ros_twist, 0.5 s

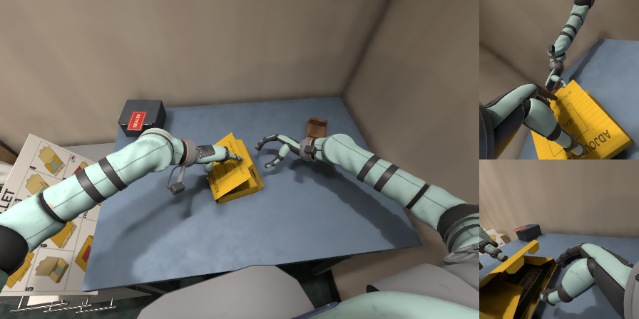R 465 -220 841, -4 82 -57, 100 4 0, 55, tips 13 5 104, 18 71 105, 3 75 105. L 435 -93 874, 4 -29 -96, -12 95 -30, 61, tips 13 11 103, 13 -89 104, 5 -37 62. Base. Head -17 50. Camera 114 -24 1389, 54 -19 -82, -29 -96 3

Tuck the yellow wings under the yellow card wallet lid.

right_twist: {linear: {x: -0.003, y: 0.040, z: -0.006}, angular: {x: 0.08, y: 0.00, z: 0.00}}
right_gripper: {position: 0.031}
right_thumb: {thumb_x: 0.000, thumb_y: 0.023, thumb_z: 0.000}
right_index: {index_x: 0.000, index_y: -0.021, index_z: 0.001}
right_middle: {middle_x: 0.000, middle_y: -0.017, middle_z: 0.000}
left_twist: {linear: {x: 0.000, y: 0.000, z: 0.000}, angular: {x: 0.00, y: 0.00, z: 0.00}}
left_gripper: {position: 0.061}
left_thumb: {thumb_x: 0.000, thumb_y: 0.000, thumb_z: 0.000}
left_index: {index_x: 0.000, index_y: 0.000, index_z: 0.000}
left_middle: {middle_x: 0.000, middle_y: 0.000, middle_z: 0.000}
cmd_vel: {linear: {x: 0.000, y: 0.000}, angular: {z: 0.000}}
head: {pan: 0.00, tilt: 0.00}
